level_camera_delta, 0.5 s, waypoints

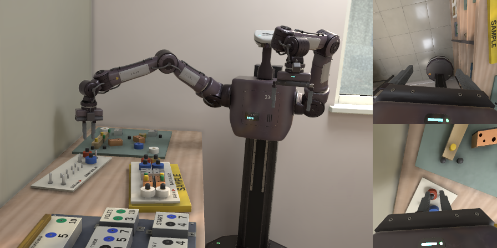R -399 463 1723, 0 100 0, 91 0 41, 23. L 383 241 1441, 0 100 0, -96 0 28, 110. Base. Camera 560, 1 22 98, 100 -5 0

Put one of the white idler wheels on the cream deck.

R495493694500500500537 L500500500500500500500 B500500500
